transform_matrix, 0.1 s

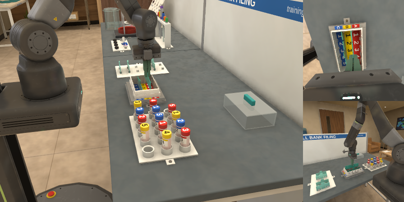R 443 151 96, 0 3 -100, 100 1 0, 1. Base. Camera 288 -889 502, 14 88 -46, 98 -18 -3
matrix: -0.008 1.000 0.002 0.443 1.000 0.008 0.030 0.151 0.030 0.002 -1.000 0.096; gripper: 0.001
base: 0.000 0.000 0.000

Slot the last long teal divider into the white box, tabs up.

matrix: -0.008 1.000 -0.001 0.443 1.000 0.008 0.002 0.152 0.002 -0.001 -1.000 0.082; gripper: 0.000
